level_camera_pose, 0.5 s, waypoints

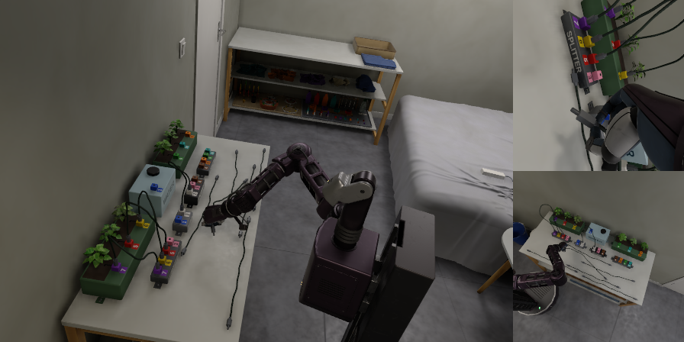R -53 986 1050, -11 89 44, -97 0 -25, 0, tips 15 27 90, 16 42 91, 5 37 53, -8 36 47, -18 35 43. Base. Camera 1075, 7 57 82, 99 -12 0
R487746512489589544403500475000t500500500i500500500m500500500r500500500l500500500 B500500500

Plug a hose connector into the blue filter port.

R470739517461550577411500455000t501510496i502491495r500499501
